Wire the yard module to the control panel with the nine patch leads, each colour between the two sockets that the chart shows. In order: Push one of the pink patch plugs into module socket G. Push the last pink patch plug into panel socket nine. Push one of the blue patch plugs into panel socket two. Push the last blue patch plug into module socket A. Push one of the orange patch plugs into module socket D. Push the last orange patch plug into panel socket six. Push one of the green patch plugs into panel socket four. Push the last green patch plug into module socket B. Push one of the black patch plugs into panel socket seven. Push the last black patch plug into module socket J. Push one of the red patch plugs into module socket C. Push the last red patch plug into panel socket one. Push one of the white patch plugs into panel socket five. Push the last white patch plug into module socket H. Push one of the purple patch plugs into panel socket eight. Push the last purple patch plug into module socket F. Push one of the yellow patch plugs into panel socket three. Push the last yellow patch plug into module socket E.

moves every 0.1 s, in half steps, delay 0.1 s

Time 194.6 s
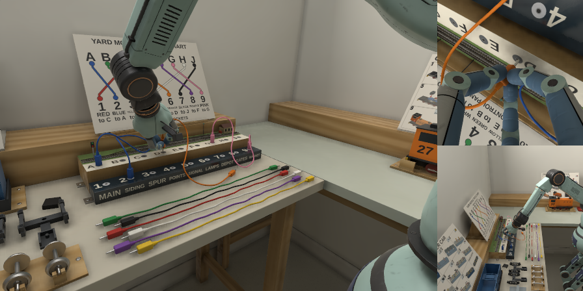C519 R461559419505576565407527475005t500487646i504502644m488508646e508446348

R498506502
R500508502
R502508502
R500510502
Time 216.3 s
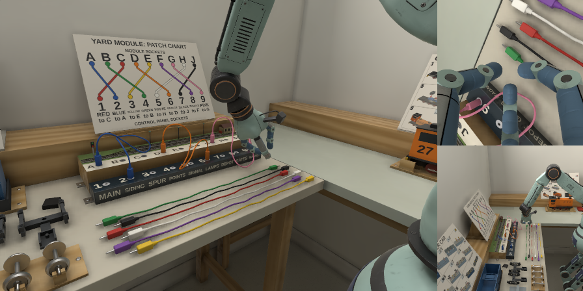C519 R536565427551579534434561456022t500481646i516509646m484509646e529443364

R531536521
R533538521
R526534516502500498500
R513526508
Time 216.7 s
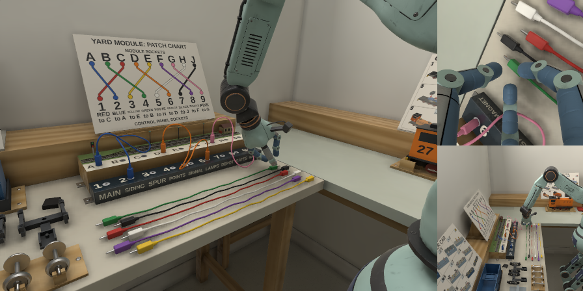C519 R543574431552579534435562456022t500481646i516509646m484509646e531449371

R506524503
R502520500
R500516500
R500510500t500504500i496498500m504498500
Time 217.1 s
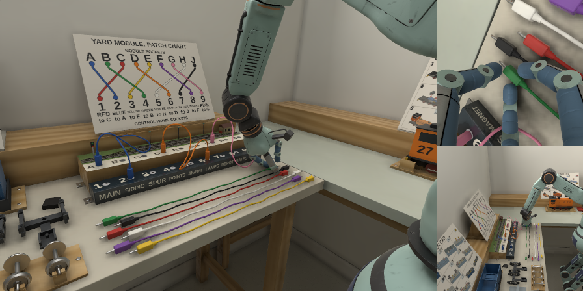C519 R544578432552578534435562456021t500481646i516509646m484509646e530452373

R500506500
Rt500504501m503499501
R500504500t500504501i496499501m504499501
Rt500505500i501502501m499502501
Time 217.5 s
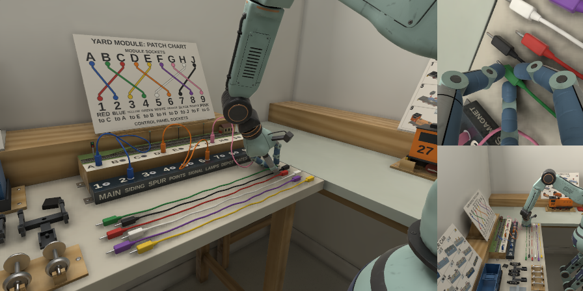C519 R544579432552578534435562456013t500485647i513506646m487506646e530453373

Rt500506499
Rt500506499
Rt500502499i496500499m504500499
Rt500505497i492497497m509497497
R500502500i491497497
R500486500t500506497i491497496m509497496
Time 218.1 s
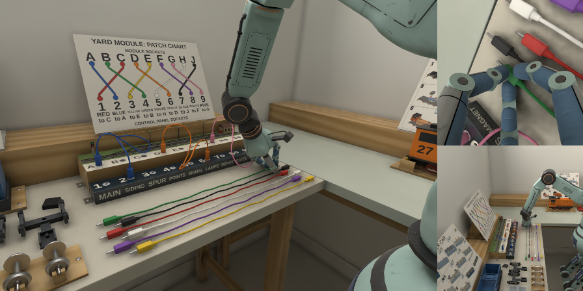C519 R544579432552578534435562456008t500490647i512505646m488505646e530453373

R502470500t500506497i490496495m510496495
R503464505500502502500t500505498i489496495m511496495
R507464507499504506500t500505498i488495494m512495494
R515454519498506516500t500505497i487495493m513494493
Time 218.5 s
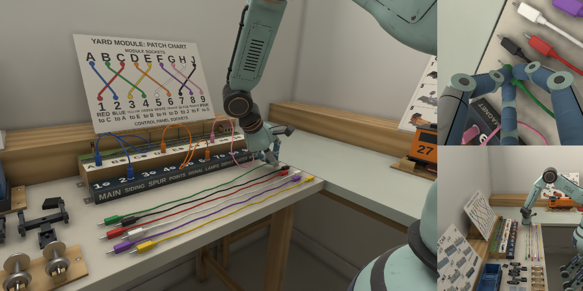C519 R544574432552579534434562457005t500494644i512505646m488505646e532449371

R524444526494510525500
R529436533493512531500
R531430535493514533500m513495493
R531426537491514533500
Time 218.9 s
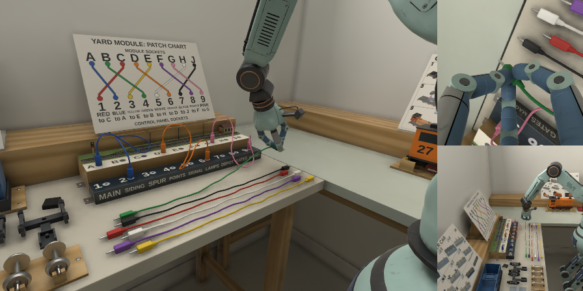C519 R548562437539588528422548460004t500495644i512505646m489504646e541440368

R533426537491512533500
R533428537493514535500
R529434533493514533500
R522446528494510525500
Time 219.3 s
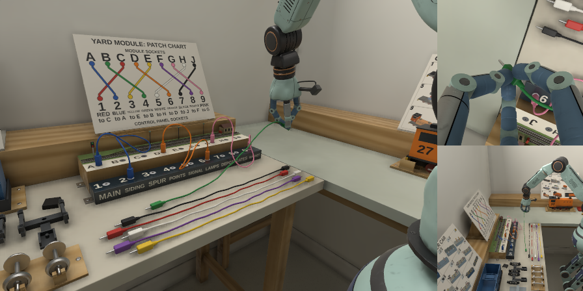C519 R555544446515597518407521468004t500495644i512505646m489504646e555433364

R515462521495506519500t500503498
R509482509
Rm514495493
R500500500
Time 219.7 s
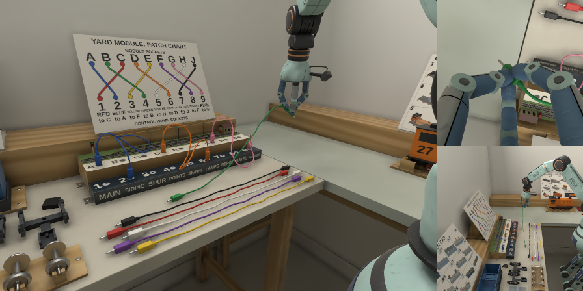C519 R558538449505599515405509471004t500495644i512505646m489504646e558432365

Ri487495493
hold
R487502494499502504500
R468504485498504510500
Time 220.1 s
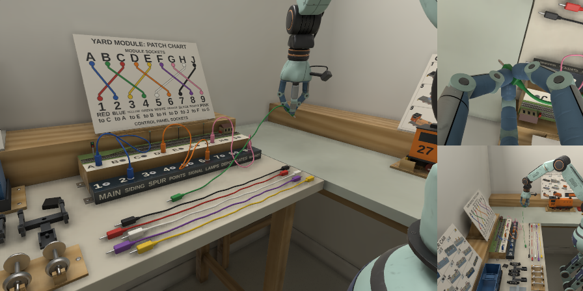C519 R558538449504599515405509471004t500495644i512504646m489504646e558432365

R443504473498506516500
R425506464495508521500m514496493
R413508460494510525500
R407508457494510527500
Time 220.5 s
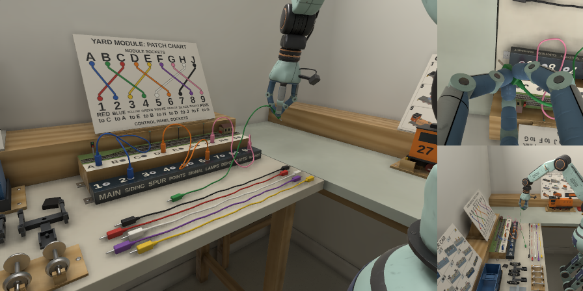C519 R544539443492599512403495477004t500495644i512504646m489504646e556431362

R407508457494512527500t500503499
R407508457494510527500
R406510455493510529500i486496493
R407510457494510527500
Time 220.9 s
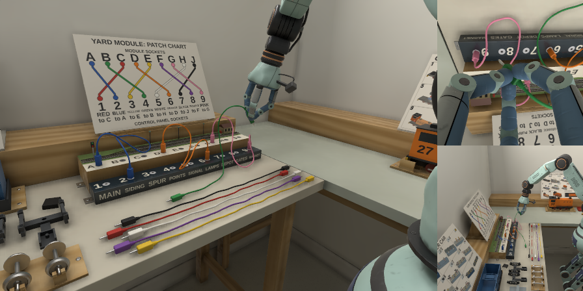C519 R523541433474596509404475485004t500495644i512504646m489504646e552429359

R407508457494510527500
R408508455493510529500
R406508455493510529500
R407508457494512527500m514496492
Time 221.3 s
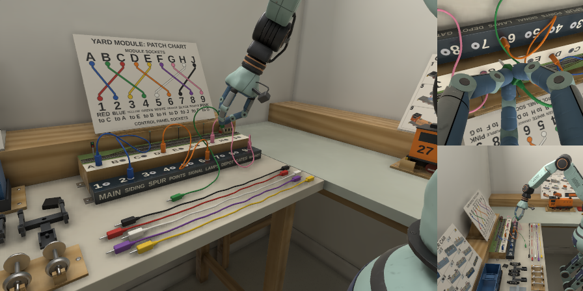C519 R502542423456589508410456495004t500495644i512504646m489504646e548428356

R407510457494512527500
R408510455495510530500
R419524461496510528500
R438546470494508523500
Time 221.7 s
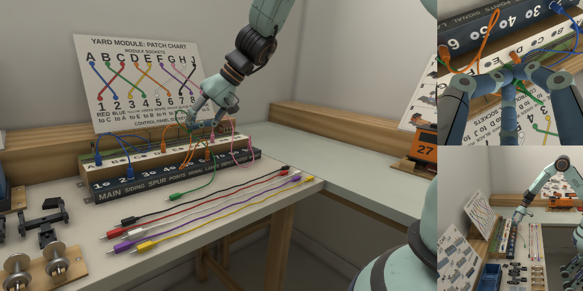C519 R481544414440579509421439504004t500495644i512504646m489504646e543429355

R460562484495506519500
R481572493498506516500
R496564497
R500548498
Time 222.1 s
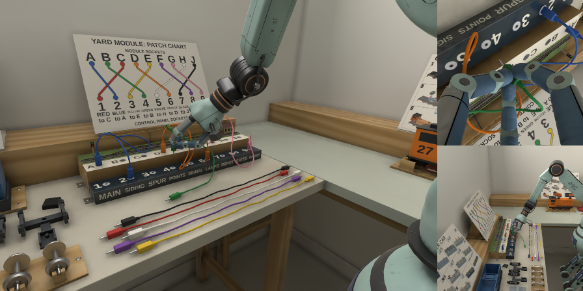C519 R474558410431572510429430510004t500495644i512504646m489504646e537437363

R500528500500500502500
Rt500505498i487495493m513495493
hold
hold
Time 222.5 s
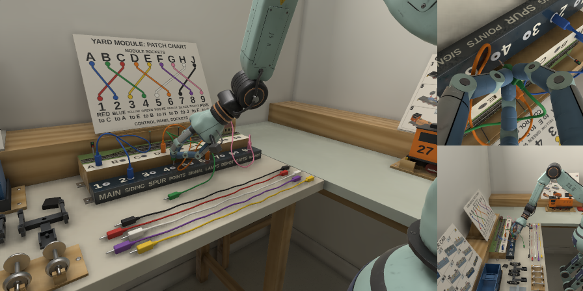C519 R474563410430571510430429510003t500495644i512504646m489504646e535442367

hold
R498508500500500498500
R496514501501500496500
hold
hold
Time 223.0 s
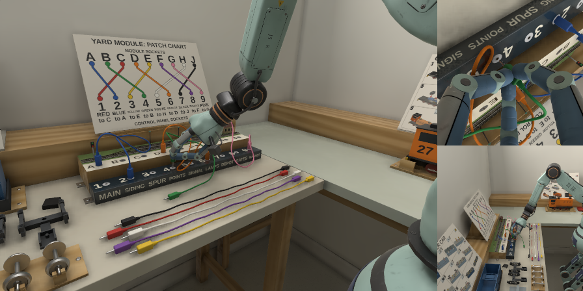C519 R473565410431572510429430510003t500495644i512504646m489504646e534443367

R500500500
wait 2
R502502502
R502504502502500498500
R500504502
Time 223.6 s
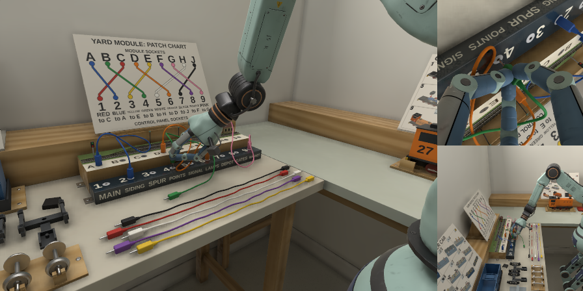C519 R473565411431572510429431510003t500495644i512504646m489504646e534443367

R495504503
R495504503
R498506502
R500508502
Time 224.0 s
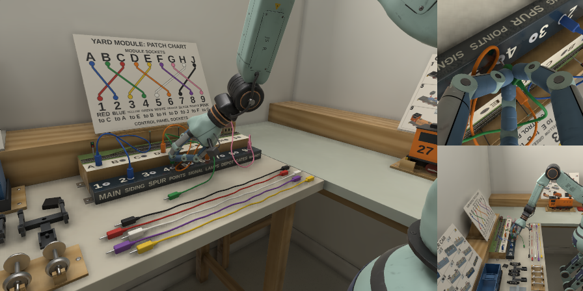C519 R473566411432572511428431509003t500495644i512504646m489504646e534444368

R500510500
R498510500
R498510500
hold
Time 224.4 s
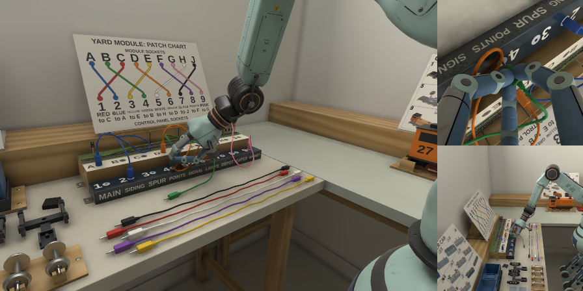C519 R473567411432572511428431509003t500496644i512505646m489505646e533445369

R498504502
hold
hold
R500502500i487494493
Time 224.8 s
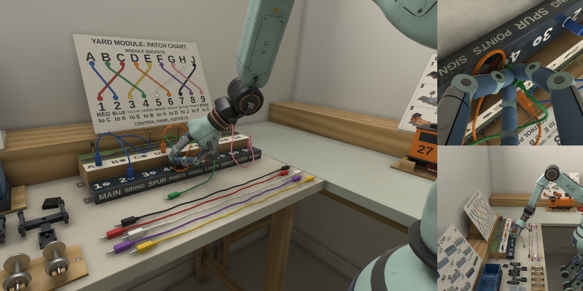C519 R473568411432572511428431509003t500496644i512505646m489505646e533445369

R500498498498500498500t500500499i491496495m509496495
R496494499496500485500t500492501i498500498m502500498
R492490499496500473500t500488502i502503500m497504500
R492488499495500467500t500488503i503504501
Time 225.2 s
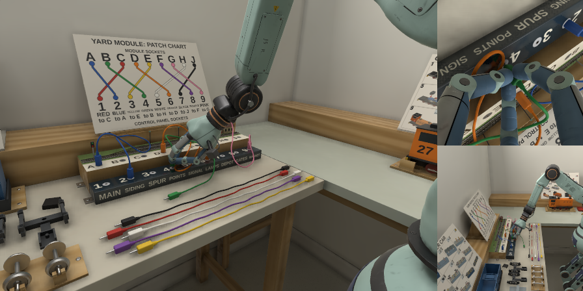C519 R472567411437577509423437510007t500492644i512505646m488504646e532443366

R492486501495500467500t500493502i503504501m497505501
R491488503495500467500t500498501i502502501
R491490503495502467500i500501500m499501500
R491490503495502467500
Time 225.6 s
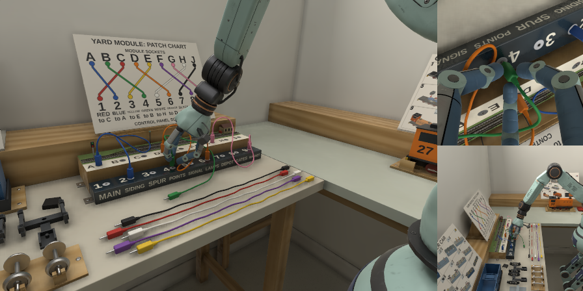C519 R471565411455589506412455512019t500483647i515509647m485509647e529441362

R492490501493500467500m501499500
R494490501493500467500
R496492501495502465500t500506500i496497500m504497500
R496494501495502465500m504497500
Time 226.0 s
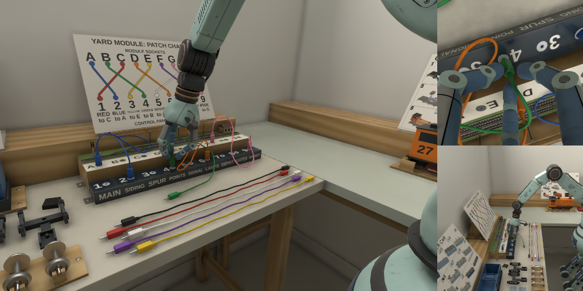C519 R470563411478598502403478513018t500483647i515509647m485509647e524443360

R496496501495500469500i496497500m505497500
R498500502497500479500t500503498i496498498m504498498
R500504500t500507497i491495496m509495496
R502506498t500501500i499499500m501500500
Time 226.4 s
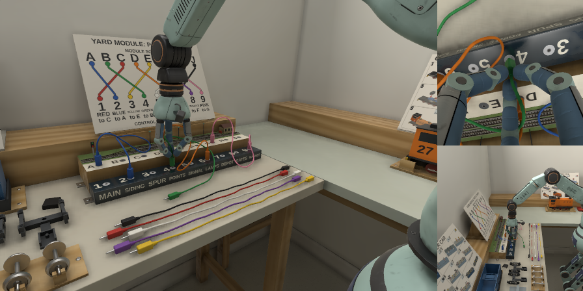C519 R470562411500600499401500514007t500489646i510506646m490506646e518448361

R500510498m499500500
R500516500t500504498i494496497m506497497
R500520500t500509495i488493493m511494494
R502522498t500508496i489494494m509495496
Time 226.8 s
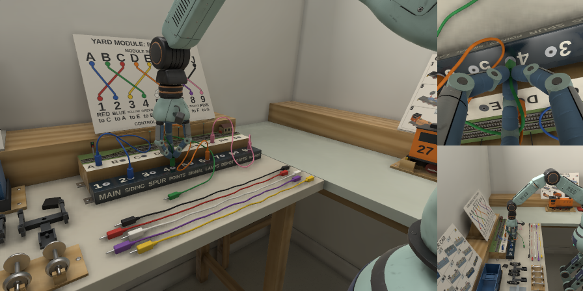C519 R470563411500600500401500514003t500491646i509505646m493504644e518448361

R502524498t500507497i490495495m508496497
R502522498t500506497m507496497
R502520498i491495495m507497497
Ri492495495m506497497
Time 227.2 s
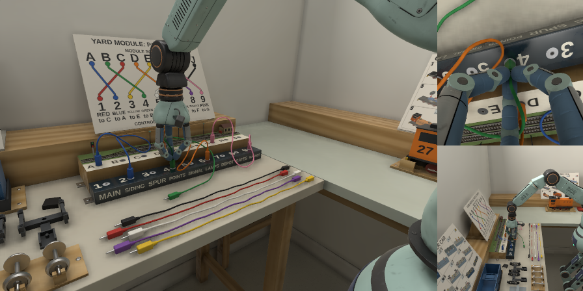C519 R470565412500600500401500514001t500491646i509505646m493503644e517449362

Rt500505498i492496496m505498498
Rt500506497i492495495m506497497
Rt500508496i489494494m508496496
R502518498m509496496
R502508498t500504497i493496496m505498498
R502498498t500496499i501500499m497502501
R502490498t500491501i507503501m491505503
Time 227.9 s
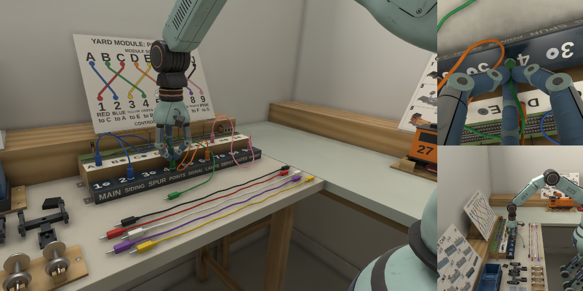C519 R470565412500600500401500514002t500491645i509505646m493504644e517449362

R500484498t500490502i508504502m490506503
R500488498t500494502i507504502
Ri503502501m497502501
hold
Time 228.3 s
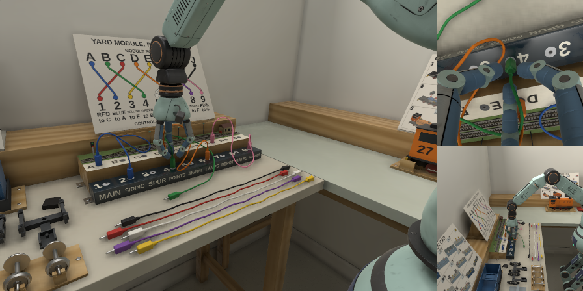C519 R470563411500600500401500514021t500482647i516509647m484509647e518448361

hold
R500480498498500502500
R503454496497500504500
R507430495495502505500
R510422489491502507500
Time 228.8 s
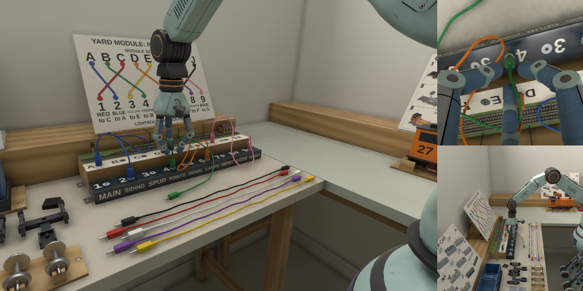C519 R471556411499600498401499514021t500481647i516509647m484509647e521443359

R517452482484504514500
R522496473477506519500
R525528467474506522500
R526544465472504524500
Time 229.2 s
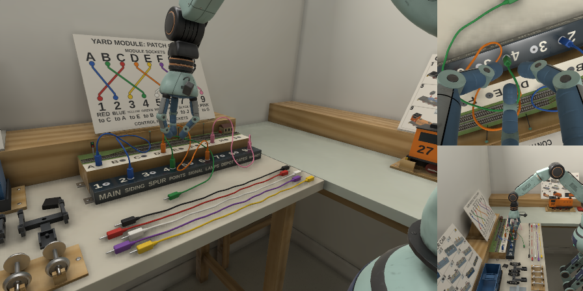C519 R474548406489599488402492518021t500482647i516509647m484509647e526439358

R525548467472504524500
R525546469472506524500
R525542471474506524500
R522540473476506523500
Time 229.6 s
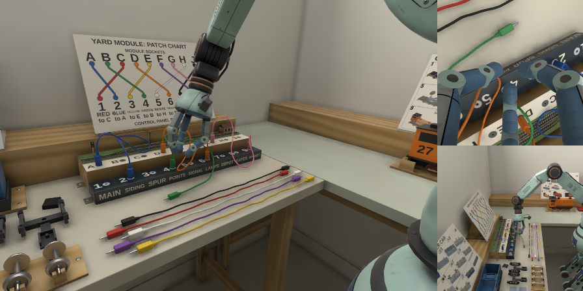C519 R479558398469589467406477526021t500482647i516509647m484509647e531443366

R517534478479506519500
R512524486484504514500
R507512491
R503504496498500502500
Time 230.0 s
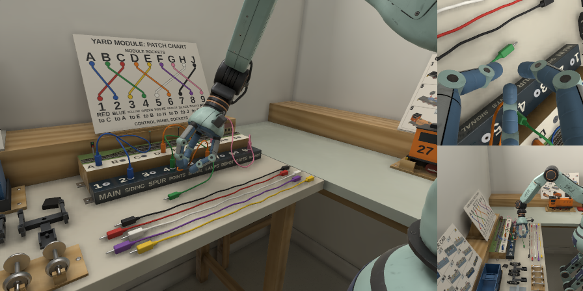C519 R482565393457579456411470533021t500482647i516509647m484509647e533448371

hold
hold
R491514491500502500500
R481526481
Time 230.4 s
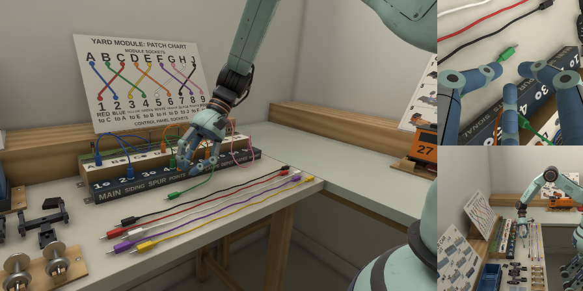C519 R482565393457579456411469533021t500482647i516509647m484509647e533448371

R474536474500504500500
R474538472500506500500
R481534479
R490528488
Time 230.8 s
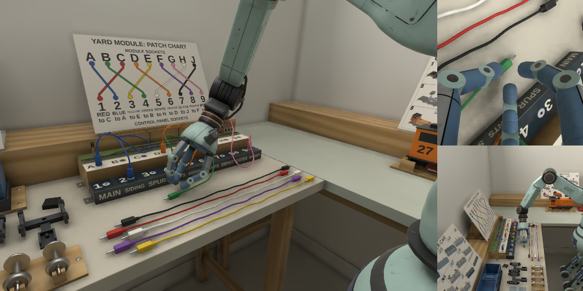C519 R477573387455579457412470536021t500482647i516509647m484509647e529451371

R495524495
R498522498
R500516500
R500508500t500506500i495497500m505497500
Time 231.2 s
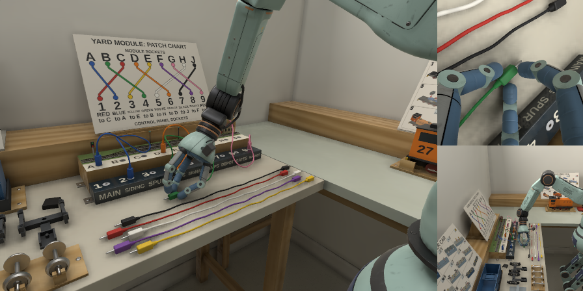C519 R476578386455579457412470536020t500483646i516509647m484509647e527454373

R500508500
R498508500t500504501i494497500m504497500
Rt500498500i494497499m499499499
Rt500497500i494497499
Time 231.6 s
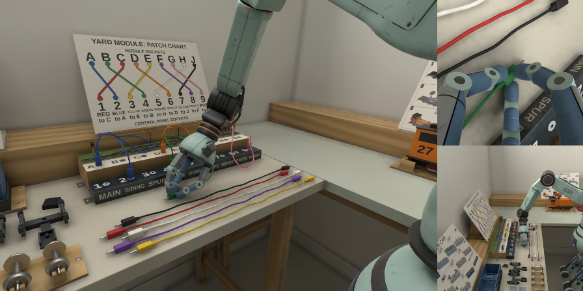C519 R476578386455579457412470536010t500488646i510506647m488510647e527455373

Ri497498499
Rt500504499i495497497m505495498
Rt500506498i492496495m508494496
Ri492496496
R500504500m508494496
R500490500500500500500t500506498i491495495m508493496
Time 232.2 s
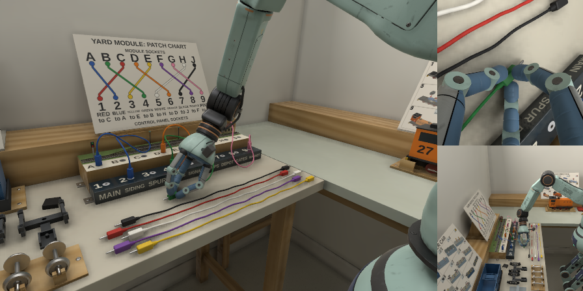C519 R476578386455578457412469536009t500488646i510505647m488509646e527455373

R500476500t500507497i490495494m509492495
R498466500502500498500t500508496i494497497m510492494
R496466499507498497500t500509496i498499499m511491494
R494468501513494494500i499499500
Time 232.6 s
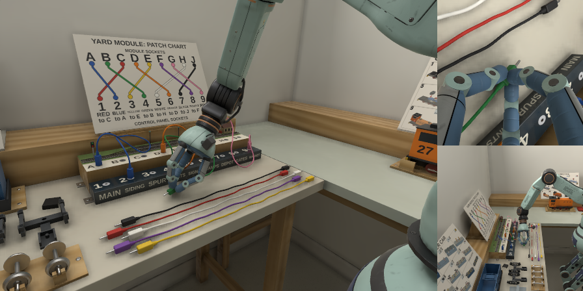C519 R476573386456579458412469536004t500488646i504502643m489509646e528452371

R492470501520490489500m510490494
R488468500524488486500m510489493
R486464500529486484500
R486460502529486484500
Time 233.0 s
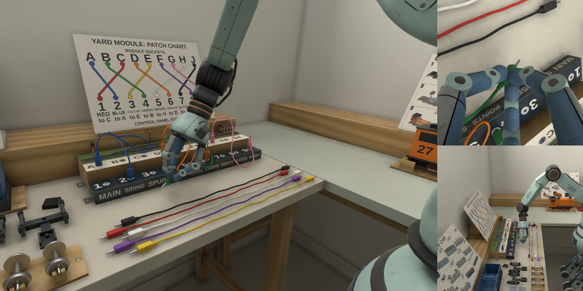C519 R474566387465588469407472524004t500488646i504502644m489509647e527444364

R486460502529488484500t500510495m511488493
R486462500529488484500t499509495i500499500m510488493
R486464500527488484500t499509495i500500501
R488470500522490487500t499510495i501500501
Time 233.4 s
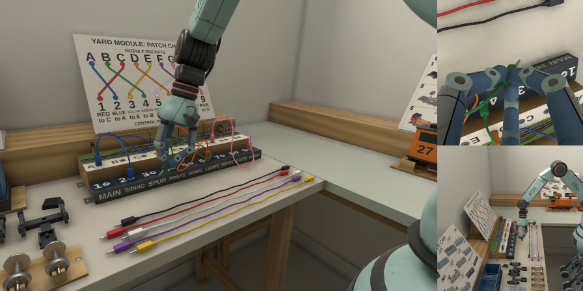C519 R471558387478597487403479509004t500488646i504502644m489508647e526435353

R490478500517492493500t499510495m510488492
R496488499509496495500t499510495
Rt499510495m510487492
Rt499510494
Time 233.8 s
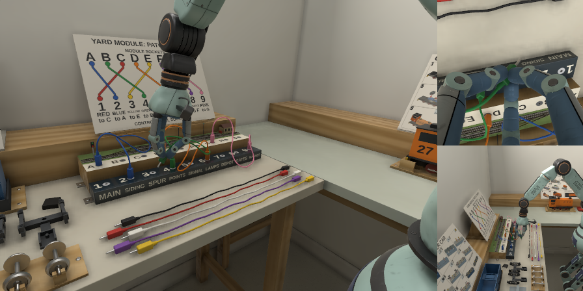C519 R470554388484599496401484503005t500488646i505502645m489508647e526432348

hold
hold
hold
R491490505507496497500t499509496m509488493
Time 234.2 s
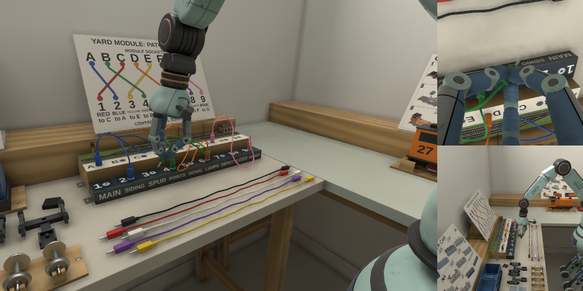C519 R470554388484599496401484503005t500488646i505502645m489508647e526432348

R481480507515494494500t499509496m508489494
R471468508522492489500t499508496
R466462511526490488500t499509496
R459460514528488486500
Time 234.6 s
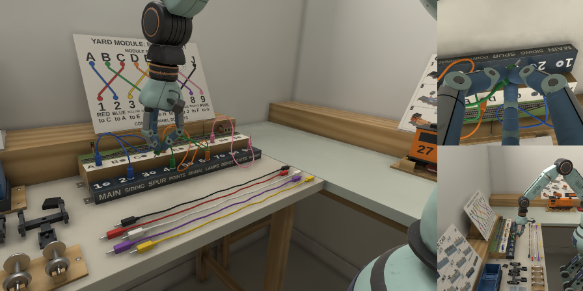C519 R464548390491599510401491495005t500488646i505502645m489508647e524430344

R457464516530488486500t499509496
R457474516530488486500t499509495m509489493
R457482516531488484500t499510495m510488493
R453488517531488484500t499511494i499499499m511488491
